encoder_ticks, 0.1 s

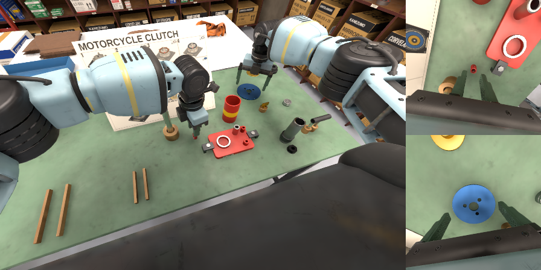R joints 117 31 -97 37 -85 82 -135, 678 -399 44, 0 0 -100, -64 -77 0, 110. L joints 122 -3 -101 75 93 -80 -2, 502 -82 62, 0 1 -100, -98 -18 -1, 30. Torso joints 342. Base. Camera 203 -21 480, 53 -16 -83, -30 -95 0
3378,2405,950,2470,1081,2976,513,110,3439,2015,903,2901,3107,1134,2027,30,342,0,0,2048

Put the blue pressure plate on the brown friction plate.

3371,2350,937,2388,1072,2996,488,110,3425,2010,898,2890,3098,1142,2024,30,342,0,0,2048
